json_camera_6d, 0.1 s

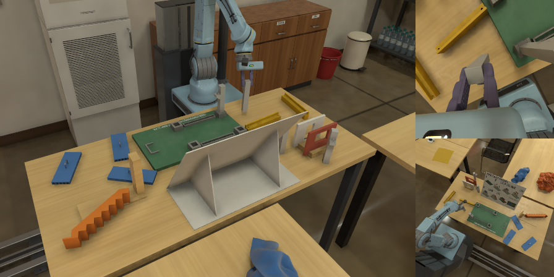R 153 -229 1392, 5 98 19, -99 8 -15, 21. Base. Camera 809, 2 -80 -60
{"arm": {"position": [0.153, -0.229, 1.392], "rotation": [0.158, 0.179, -0.971, -0.986, 0.080, -0.146], "gripper": 0.021}, "base": [0.000, 0.000, 0.000]}

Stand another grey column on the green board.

{"arm": {"position": [0.152, -0.235, 1.386], "rotation": [0.151, 0.180, -0.972, -0.987, 0.075, -0.139], "gripper": 0.012}, "base": [0.000, 0.000, 0.000]}
